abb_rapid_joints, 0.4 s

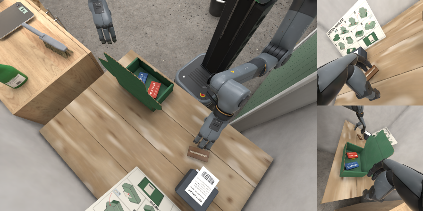R joints 64 74 -67 100 105 -48 -32, 611 -218 208, 5 -4 -100, 44 90 -1, 40, tips 17 19 123, 26 75 125, 6 75 125, -15 75 121. L joints 9 16 -4 102 -1 -78 31, 581 334 91, -1 0 -100, -93 -38 1, 69, tips 16 -4 124, 27 -89 125, 6 -89 124, -16 -89 121. Torso joints 711. Base. Camera 783 318 754, -20 -27 -94, -76 65 -2
T_ROB_R: MoveAbsJ [64.0,74.2,-66.9,100.5,104.9,-48.5,-32.2], vmax, fine, tool0;
T_ROB_R: g_MoveTo 39.9;
T_ROB_R: Set_thumb [16.6,18.6,123.4];
T_ROB_R: Set_index [26.1,75.2,124.6];
T_ROB_R: Set_middle [5.6,74.8,124.8];
T_ROB_R: Set_ring [-15.1,75.3,120.8];
T_ROB_L: MoveAbsJ [9.1,16.3,-3.5,101.8,-0.8,-77.9,30.6], vmax, fine, tool0;
T_ROB_L: g_MoveTo 69.2;
T_ROB_L: Set_thumb [16.4,-3.8,123.6];
T_ROB_L: Set_index [27.5,-89.4,124.5];
T_ROB_L: Set_middle [5.6,-89.5,124.4];
T_ROB_L: Set_ring [-16.4,-89.2,121.0];
Set_torso [710.8];
Set_base [0.0,0.0,0.0];

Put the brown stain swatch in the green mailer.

T_ROB_R: g_MoveTo 39.6;
T_ROB_R: Set_thumb [16.5,19.0,123.2];
T_ROB_R: Set_index [26.2,75.2,124.6];
T_ROB_R: Set_middle [5.6,74.9,124.7];
T_ROB_R: Set_ring [-15.4,75.9,120.6];
T_ROB_L: MoveAbsJ [11.8,15.3,-2.0,95.7,-6.3,-77.3,37.9], vmax, fine, tool0;
T_ROB_L: g_MoveTo 69.4;
T_ROB_L: Set_thumb [16.5,-3.6,123.6];
T_ROB_L: Set_index [27.0,-89.6,124.5];
T_ROB_L: Set_middle [5.6,-89.7,124.5];
T_ROB_L: Set_ring [-16.0,-89.2,121.0];
